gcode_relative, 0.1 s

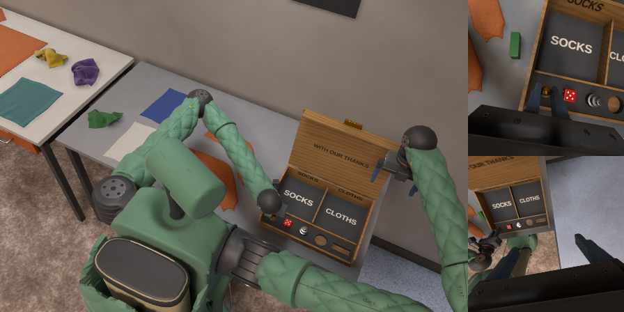R 466 -543 1256, 0 0 -100, 0 -100 0, 110. L 449 -197 888, 46 -2 -89, -5 -100 0, 19. Base. Camera -404 -351 2258, 58 24 -78, 42 -91 4

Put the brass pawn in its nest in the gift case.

T2 G91 G1 X-0.4 Y-0.7 Z-1.5 A0.0 B0.0 C0.0 S13.1
